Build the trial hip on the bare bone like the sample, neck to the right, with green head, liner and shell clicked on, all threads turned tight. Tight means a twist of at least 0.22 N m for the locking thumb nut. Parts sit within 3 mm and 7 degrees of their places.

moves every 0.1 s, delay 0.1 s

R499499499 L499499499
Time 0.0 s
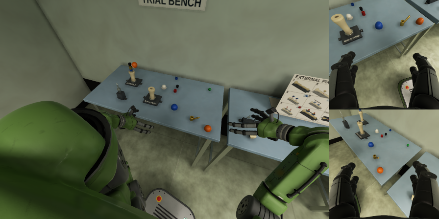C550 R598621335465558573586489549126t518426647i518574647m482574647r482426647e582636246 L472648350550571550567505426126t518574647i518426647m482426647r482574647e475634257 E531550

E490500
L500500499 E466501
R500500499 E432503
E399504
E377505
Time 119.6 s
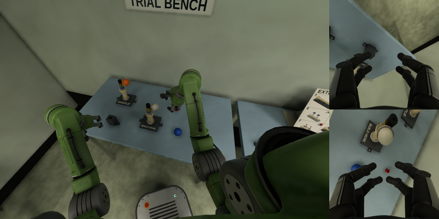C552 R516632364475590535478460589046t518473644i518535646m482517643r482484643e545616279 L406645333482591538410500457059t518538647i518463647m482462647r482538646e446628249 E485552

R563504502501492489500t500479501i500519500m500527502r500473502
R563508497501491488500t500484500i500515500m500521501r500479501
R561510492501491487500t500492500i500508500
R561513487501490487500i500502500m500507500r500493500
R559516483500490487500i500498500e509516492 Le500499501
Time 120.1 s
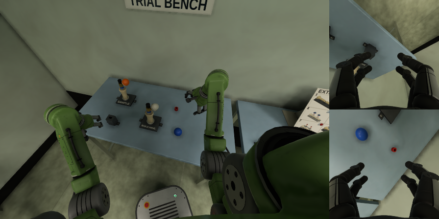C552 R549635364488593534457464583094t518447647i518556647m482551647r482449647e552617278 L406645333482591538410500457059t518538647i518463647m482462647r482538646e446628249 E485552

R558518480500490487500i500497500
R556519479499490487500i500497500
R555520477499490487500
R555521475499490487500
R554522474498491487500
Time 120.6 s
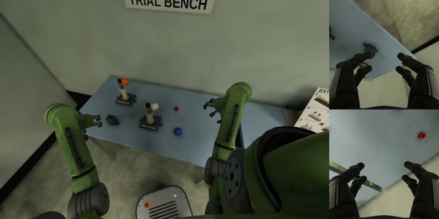C552 R579644354502594533435476572090t518447647i518554647m482553647r482448647e556625272 L406644333482591538410500457059t518538647i518463647m482462647r482538646e446627249 E485552

R553523474498491488500
R553524476498492489500
R553524477498492489500
R553525479497493490500
R551525481498494491500
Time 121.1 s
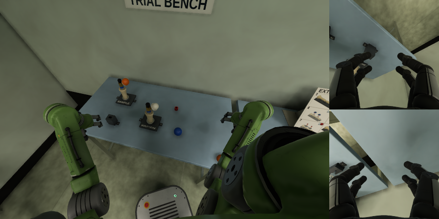C552 R607656342515594532421491561090t518447647i518553647m482553647r482448647e558634267 L406644333482591538410500457059t518538647i518463647m482462647r482538646e445627249 E485552

R544521485498495493500
R534516489499497495500
R519509495
R506503498
R500499499500500499500
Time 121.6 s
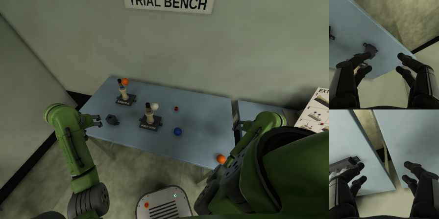C552 R624664337520593531417499556090t518447647i518553647m482553647r482447647e562637268 L406644333482591538410500457059t518538647i518463647m482462647r482538646e445627249 E485552

hold
B500501500
B496507500
B490519500
B484533500
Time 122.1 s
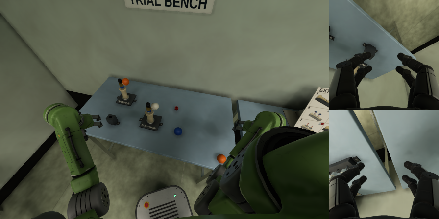C552 R624665337520593531417500556090t518447647i518553647m482553647r482447647e562637267 L405644332482591538410500457059t518538647i518463647m482462647r482538646e445627249 E485552

B479544501
B474552501
B472555501
B474553500
B477547501
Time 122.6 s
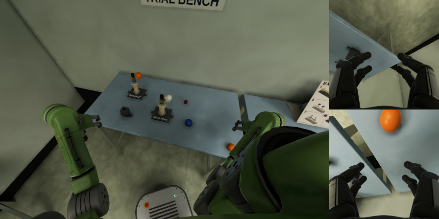C552 R625663337521593531417500556090t518447647i518553647m482553647r482447647e565638270 L406644333482591539410501457059t518538647i518463647m482462647r482538646e449627252 E485552

B482537501
B488525500
B494511500
hold
hold
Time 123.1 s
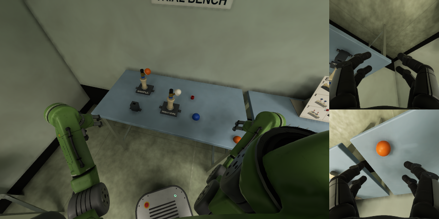C552 R626664338521593531417500556090t518447647i518553647m482553647r482447647e564638269 L407644333482591539410501457059t518538647i518463647m482462647r482538646e447627251 E485552

hold
hold
hold
hold
hold
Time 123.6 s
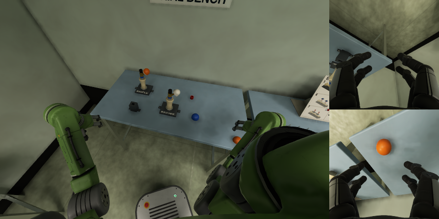C552 R624664337521593531417500556090t518447647i518553647m482553647r482447647e562638267 L406644333482591538410500457059t518538647i518463647m482462647r482538646e445627249 E485552

hold
hold
R501508499500506500500
R500515497500511500500
R499518496500512500500
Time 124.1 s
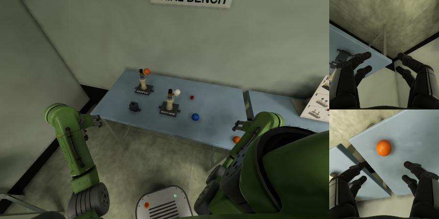C552 R624667337522593530420500561090t518447647i518553647m482553647r482447647e562638267 L406644333482591538410500457059t518538647i518463647m482462647r482538646e445627249 E485552

R500517497500510499500
R500517498500506499500
R501515499
R501509500
hold
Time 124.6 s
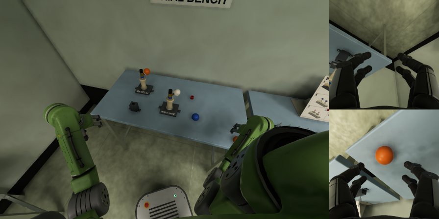C552 R625675336526593527428500570090t518447647i518553647m482553647r482447647e559640265 L406644333482591538410500457059t518538647i518463647m482462647r482538646e445627249 E485552

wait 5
R499500499
hold
R499499499
hold
hold
R499508499500501500500t500502500i500497500m500497500r500503500
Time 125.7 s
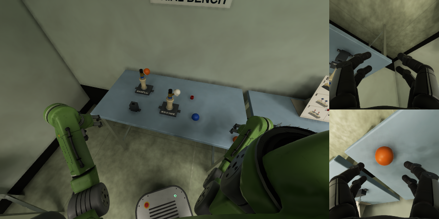C552 R625676336526593527428500569090t518447647i518553647m482553647r482447647e559640265 L406644333482591538410500457059t518538647i518463647m482462647r482538646e445627249 E485552

R498516499t500508500i500491500m500491500r500509500
R498518499t500511500i500488500m500488500r500512500
R499513499501500500500t500510500i500488500m500488500r500512500
R500507499t500506500i500488500m500488500r500512500
Rt500504500i500488500m500488500r500512500
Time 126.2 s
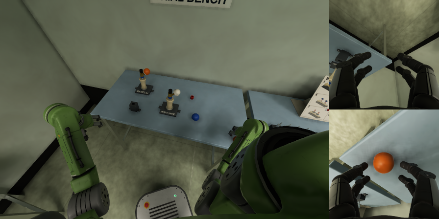C552 R624682336526593527429500570070t518457647i518543647m482542646r482458646e558642264 L406644333482591538410500457059t518538647i518463647m482462647r482538646e445627249 E485552

Rt500505500i500488500m500488500r500512500
Rt500509500i500488500m500488500r500512500
Rt500512500i500489500m500489500r500511500
R499497500t500512500i500495500m500495500r500505500
R497488501500500501500t500501500i500498500m500499500r500501500
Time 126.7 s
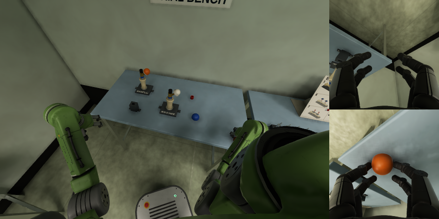C552 R624683336526593527429500570045t518467647i518527647m482525647r482475647e558642264 L406644333482591538410500457059t518538647i518463647m482462647r482538646e445627249 E485552

R493477504501501502500t500518494i500470488m500475490r500525490
R483465512502502505500t500535483i500447467m500454470r500546470
R471459520502503508500t500548471i500439449m500446453r500554453
R463458527502504510500t501547472i500440451m500462466r500538466
R458460530503505512500t501548471i500438449m500461467r500539467
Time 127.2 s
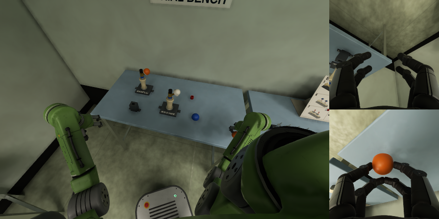C552 R617670341521594528431494572039t518470646i518525646m482505638r482495638e559638267 L406644333482591538410500457059t518538647i518463647m482462647r482538646e445627249 E485552

R456462532503505514500t501547473m500461468
R456465532503505515500
R455466532503506516500
R453467533503506517500t499547473m500461466
R453469533502506517500
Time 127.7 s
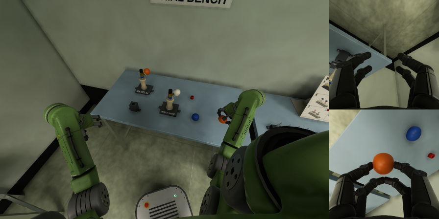C552 R594651357502595531442476577039t519471645i518526646m482504639r482496639e562627277 L406644333482591538410500457059t518538647i518463647m482462647r482538646e445627249 E485552

R452471533501506517500
R451471534501506516500
R450473534501506516500e498482525
R450475534501505515500e496486527
R450477534500505514500
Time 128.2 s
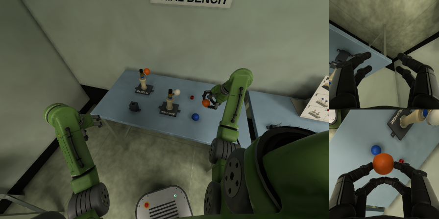C552 R568637375479592534460461583039t518471645i518526646m482504639r482496639e561616289 L406644333482591538410500457059t518538647i518463647m482462647r482538646e446627249 E485552

R449481533500504513500
R449486531500503511500
R457494524500502508500
R468501516500502505500
R483503508
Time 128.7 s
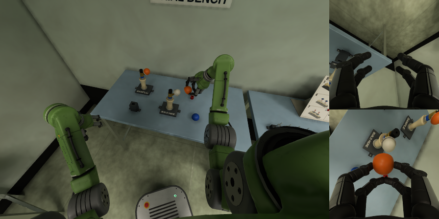C552 R543629391464587534473455585039t518471645i518526646m482504639r482496639e557609301 L406644332482591538410500457059t518538647i518463647m482462647r482538646e446627249 E485552

hold
hold
R501499499501500501500
hold
hold
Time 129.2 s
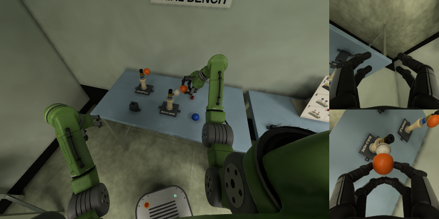C552 R539630393462586535475454586039t518471645i518526646m482504639r482496639e555610302 L406644332482591538410500457059t518538647i518463647m482462647r482538646e446627249 E485552

hold
R493507501
R486514503
R484516503
R487513502
